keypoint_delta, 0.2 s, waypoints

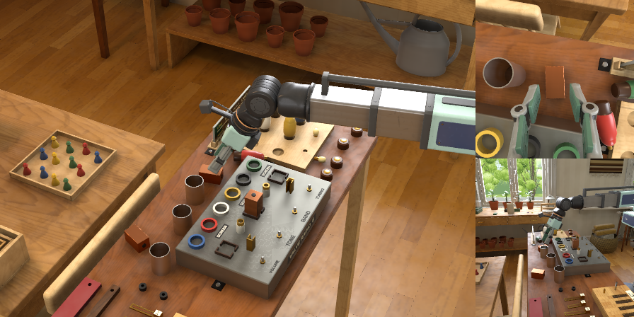R -58 1139 1320, -46 88 12, 26 0 97, 41. Base. Camera 1204, -1 65 76, 100 1 0

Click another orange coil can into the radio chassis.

R498528500
